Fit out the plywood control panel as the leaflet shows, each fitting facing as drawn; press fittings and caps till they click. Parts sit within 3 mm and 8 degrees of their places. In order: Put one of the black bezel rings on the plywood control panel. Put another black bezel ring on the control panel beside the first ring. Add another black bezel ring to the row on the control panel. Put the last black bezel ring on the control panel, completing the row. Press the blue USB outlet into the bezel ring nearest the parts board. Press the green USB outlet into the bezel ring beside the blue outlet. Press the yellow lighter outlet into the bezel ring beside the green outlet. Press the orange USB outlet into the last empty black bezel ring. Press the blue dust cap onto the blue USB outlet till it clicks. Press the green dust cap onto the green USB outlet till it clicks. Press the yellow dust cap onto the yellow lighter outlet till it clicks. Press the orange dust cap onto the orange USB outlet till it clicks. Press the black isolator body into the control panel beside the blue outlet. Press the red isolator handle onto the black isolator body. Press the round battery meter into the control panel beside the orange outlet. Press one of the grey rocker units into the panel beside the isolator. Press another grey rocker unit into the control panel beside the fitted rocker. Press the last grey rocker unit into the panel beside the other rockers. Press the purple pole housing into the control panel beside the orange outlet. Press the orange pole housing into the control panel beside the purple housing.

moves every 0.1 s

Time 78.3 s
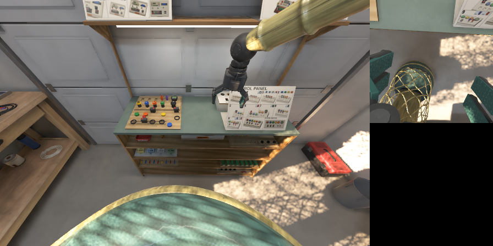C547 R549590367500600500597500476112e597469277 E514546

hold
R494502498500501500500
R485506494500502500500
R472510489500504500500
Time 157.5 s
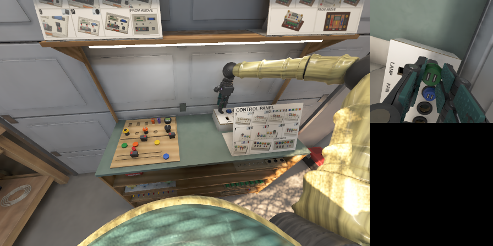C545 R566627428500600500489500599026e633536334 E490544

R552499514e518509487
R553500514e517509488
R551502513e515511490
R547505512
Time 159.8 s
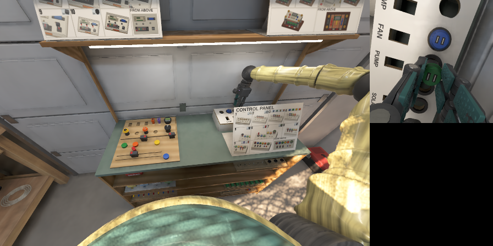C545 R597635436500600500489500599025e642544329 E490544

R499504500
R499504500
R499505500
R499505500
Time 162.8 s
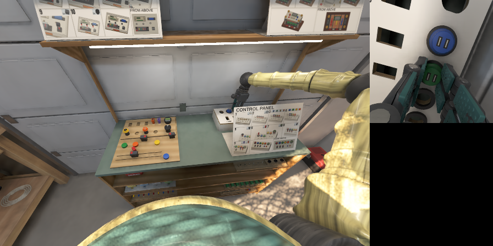C545 R598645436500600500490500599025e641547331 E490544

hold
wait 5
R500500500500500500513
hold
hold
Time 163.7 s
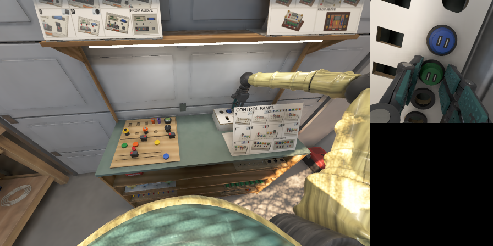C545 R598645436500600500490500599039e641547331 E490544

R499499499
R499498499
R499493499
R497488499
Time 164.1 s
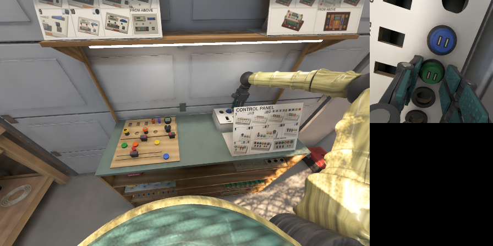C545 R597643436500600500490500599039e641547331 E490544

R487486496
R474488493
R460491491e491492506
R450495489e487492509
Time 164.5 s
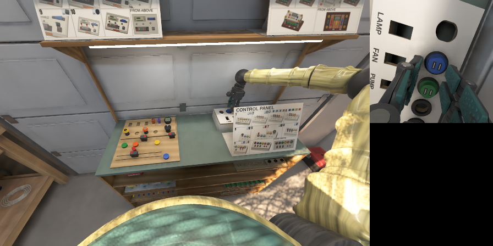C545 R585639433500600500490500599039e639543332 E490544

R446497487e484492512
R445497487500500500504
R445498487
R444499486e477490515
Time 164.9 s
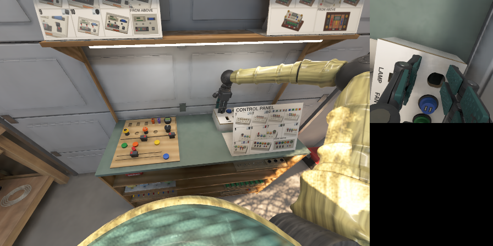C545 R561638428501600500490500599043e630539338 E490544

R444499486e476493516
R445499487e475494516
R445500487e472493517
R445501487e470493517
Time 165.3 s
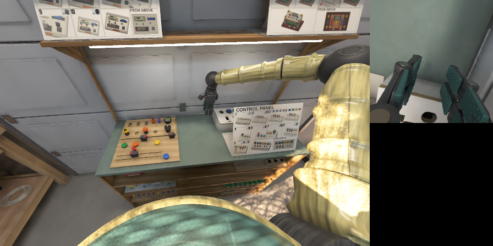C545 R540638423501600500490500599043e619535345 E490544

R444500487500499501500e468493517
R444500487e467494516
R445500487e465495516
R445501487e463496516
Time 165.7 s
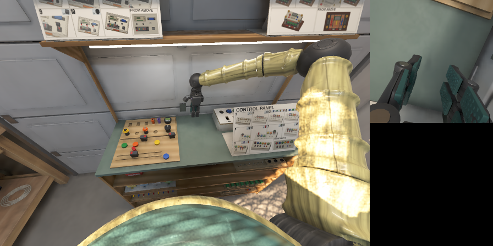C545 R513638417500600501489500599043e604532352 E490544

R445501487e462496515
R445502487e460497514
R445502487e459498513
R445501487e459499512
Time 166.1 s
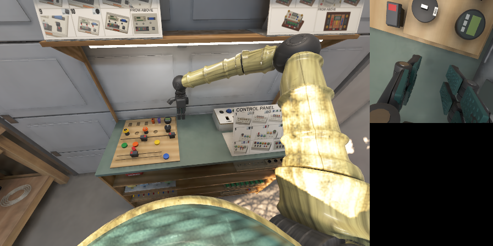C545 R489639412500600501489500599043e587531359 E490544

R445501487e458500511
R446502487e456501510
R445503487e456502508
R445502487e455503507
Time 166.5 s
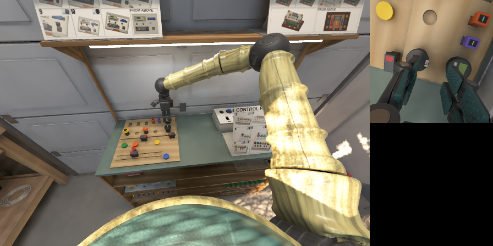C545 R465640407500600501489499599043e567531363 E490544

R445502487e454505506
R445503487e454505504
R446504487e453507503
R445503487e453508501
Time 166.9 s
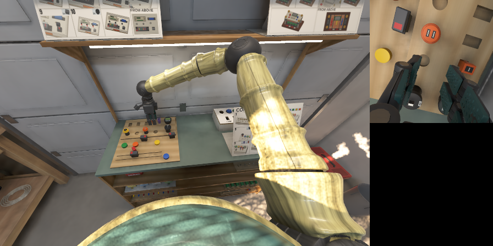C545 R442641402500600501489499599043e547533365 E490544

R445503487e453509499
R446505487e452509497
R446505487500499500500e452512496
R446505487e452513494
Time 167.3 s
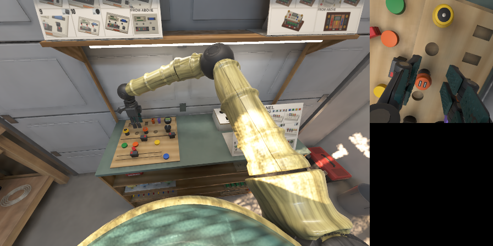C545 R418643396501600500488500599043e526538364 E490544

R448507488500500501500e454515493
R452507489e458515492
R464508491
R477508494
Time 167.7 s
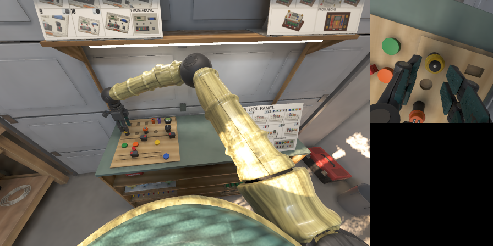C545 R400647392500600500488500599043e508544361 E490544

R489505498
hold
hold
hold
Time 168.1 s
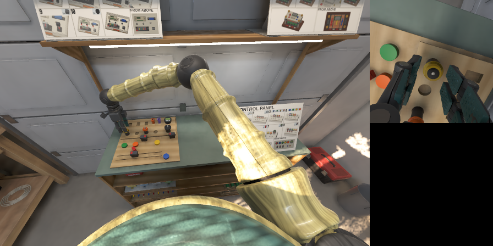C545 R398648392500600500488500599043e505545360 E490544

hold
hold
hold
R501500500
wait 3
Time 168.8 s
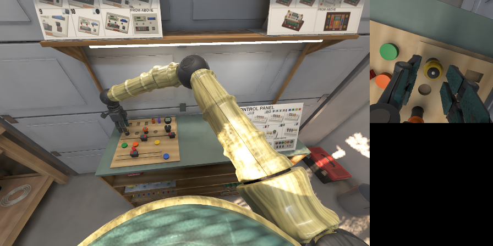C545 R398648392500600500488500599043e505545360 E490544

R500506501
R500512503
R500513502
R500508501
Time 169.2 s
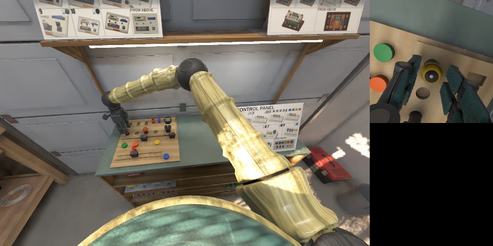C545 R398652393500600500488500599043e505547361 E490544

R500503500
hold
R500500500500500500472
hold
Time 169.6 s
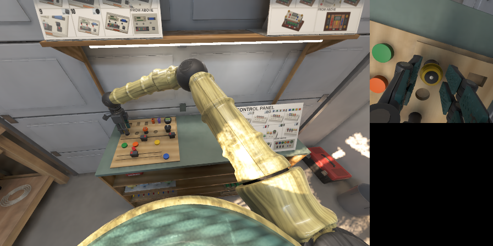C545 R398652393500600500488500599033e504548361 E490544

hold
hold
R500499500
R500492500
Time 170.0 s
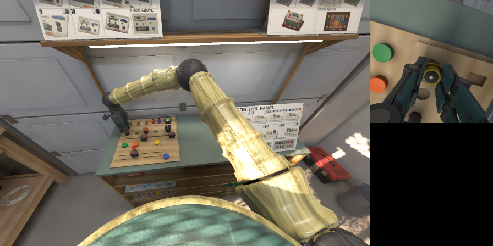C545 R398652393500600500488500599026e504548361 E490544

R501482500e505492500
R507474501e511487501
R515472503e518483502
R529474506e530479504
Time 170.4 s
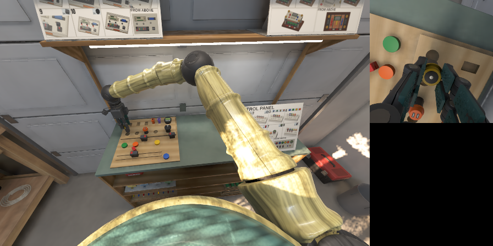C545 R401643394500600501488499599026e509542361 E490544

R543477509e541478506
R551483511e547481507
R553487512e548485506
R553491512e547487504
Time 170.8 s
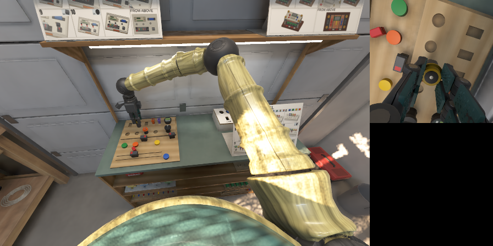C545 R424635398499600501488499599026e528534363 E490544

R553493511e547489502
R554494511e547491501
R555495512e547493500
R554496512e546494499
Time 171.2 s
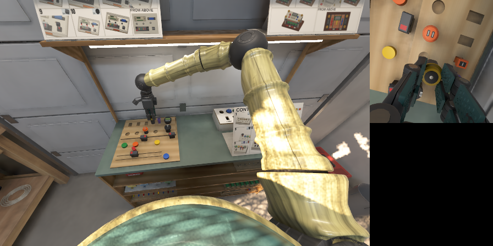C545 R445632403499600500488499599026e549529364 E490544

R553497512e545495497
R553497512e545496495
R554497512e546497493
R554497511e544498492
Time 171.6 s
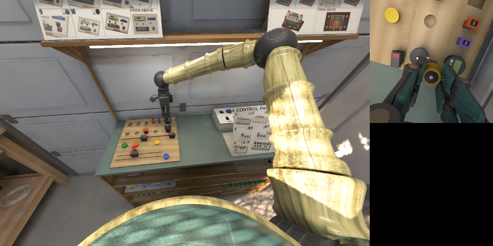C545 R471631408499600500488500599026e569527361 E490544

R554497511e543499491
R553497512e542500490
R553497512e541501489
R553498512500501499500e540503488
